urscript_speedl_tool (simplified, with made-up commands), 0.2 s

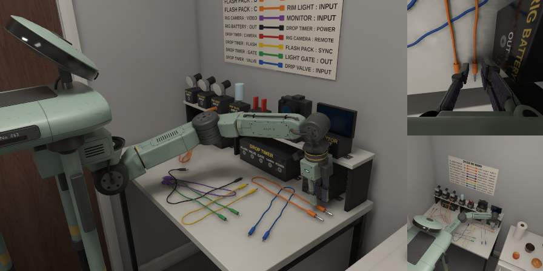R 326 585 879, 12 99 7, 83 -14 55, 25. Base. Camera 630, -2 37 93, 100 6 0

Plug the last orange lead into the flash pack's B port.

speedl(in_tool([-0.001, 0.007, 0.015, 0.00, 0.00, 0.00]), a=5)
rq_move(201)
set_base([0.000, 0.000, 0.00])
